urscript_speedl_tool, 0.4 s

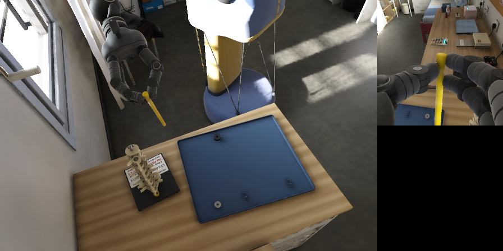R -150 427 407, 39 36 -84, -92 12 -38, 4, tips 0 -12 176, 15 15 178, -15 13 178. Base. Camera 935, -9 81 58, 99 11 0

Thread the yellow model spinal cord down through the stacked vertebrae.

speedl(in_tool([0.046, 0.035, -0.127, -0.02, 0.33, -0.13]), a=5)
rq_move(255)
set_thumb([0.000, 0.000, 0.000])
set_index([0.000, 0.000, 0.000])
set_middle([0.000, 0.000, 0.000])
set_base([0.000, 0.000, 0.000])
